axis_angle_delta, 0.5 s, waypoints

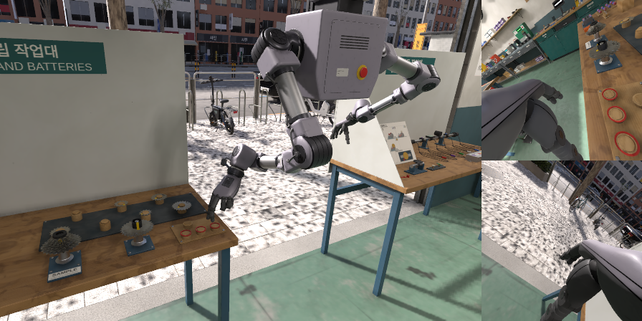R 372 -509 247, 0 0 -100, 100 0 0, 96, tips 15 -12 123, 26 105 124, 5 106 125, -16 106 122, -40 102 103. L 100 363 135, 5 0 -100, 46 -89 2, 96, tips 15 12 123, 26 -106 124, 5 -106 125, -11 -40 71, -27 -37 64. Base. Camera -771 770 666, 83 -46 -33, -48 -88 3

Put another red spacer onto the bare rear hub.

right position: 0.0 0.0 0.0
left position: 2.2 2.6 0.0; rotation: 0.22 0.78 0.59 1.8; gripper: 7.9; thumb: 0.0 -1.5 0.1; index: -0.1 1.4 0.1; middle: 0.0 1.2 0.0; ring: 0.0 0.0 -0.5; little: 0.0 0.0 -0.5
